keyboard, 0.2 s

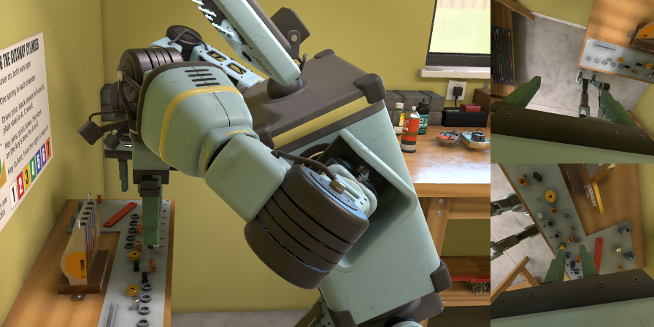R -239 478 1144, 0 100 0, -100 0 8, 26. L -118 341 705, -1 100 0, -11 0 99, 110. Base. Camera 608, 2 34 94, 100 -4 0

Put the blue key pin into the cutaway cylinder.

R> d11 f18 w39 e4
